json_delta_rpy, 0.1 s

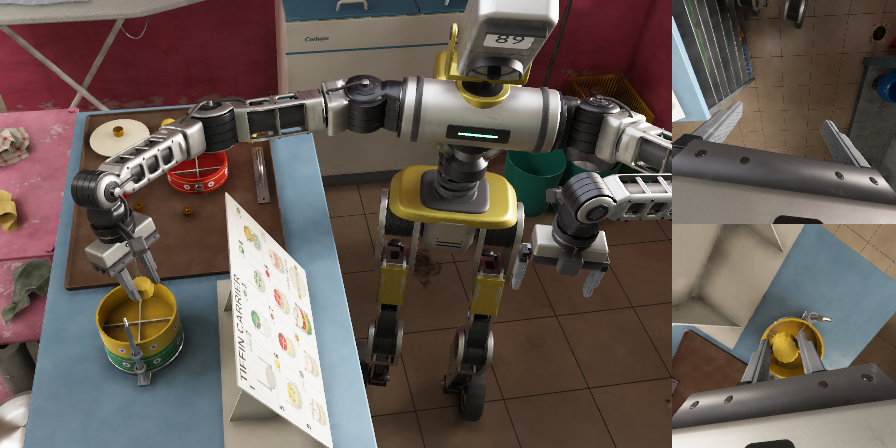R 443 -569 219, 13 23 -97, 88 -48 0, 36. L 379 137 265, 0 0 -100, 0 100 0, 110. Base. Camera 1161 -170 1189, -68 -6 -73, -12 99 3

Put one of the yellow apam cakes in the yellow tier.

{"right": {"position": {"x": 0.2, "y": -0.1, "z": -20.6}, "grip": 0.32}}
